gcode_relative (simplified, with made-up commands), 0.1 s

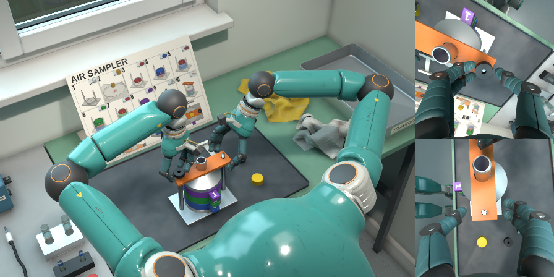R 427 -123 157, 0 50 -86, 100 -1 -1, 65, tips 0 -42 145, 12 40 146, -12 41 146. L 429 19 176, 0 0 -100, -38 92 0, 34, tips 0 27 145, 12 -24 147, -12 -24 146. Base. Camera -433 431 1222, 62 -36 -70, -52 -85 -1

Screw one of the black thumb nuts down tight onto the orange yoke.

T1 G91 G1 X0.0 Y0.0 Z0.0 A0.0 B0.0 C0.0 S55.5
T2 G91 G1 X0.0 Y0.0 Z0.0 A0.1 B0.0 C12.5 S34.5
